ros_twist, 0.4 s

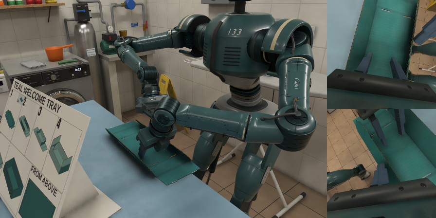R 384 -35 37, 20 53 -82, 93 -37 -1, 0. L 466 34 17, 0 -52 -86, -100 1 0, 50. Base. Camera 829 643 477, -52 -75 -41, -81 59 -4

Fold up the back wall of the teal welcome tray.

right_twist: {linear: {x: -0.085, y: -0.159, z: 0.004}, angular: {x: -0.02, y: 0.01, z: 0.42}}
right_gripper: {position: 0.000}
left_twist: {linear: {x: 0.000, y: 0.000, z: 0.000}, angular: {x: 0.00, y: 0.00, z: 0.00}}
left_gripper: {position: 0.050}
cmd_vel: {linear: {x: 0.000, y: 0.000}, angular: {z: 0.000}}
